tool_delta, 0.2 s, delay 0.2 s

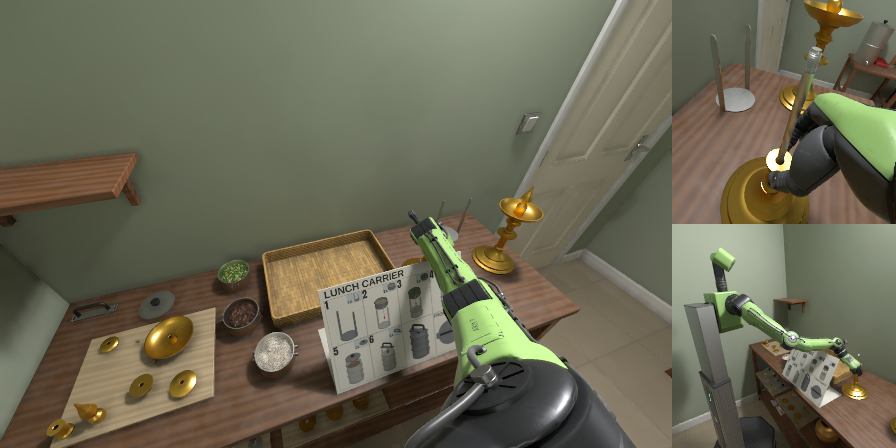R 333 664 653, -9 93 36, 97 0 24, 14, tips 15 26 124, 15 67 125, 6 45 63, -10 43 56. Base. Head -33 40. Camera 803, 0 64 77, 100 0 0

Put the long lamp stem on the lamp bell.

R499500501500500500505t500496500i500504500m500500500r500500500 B500500500
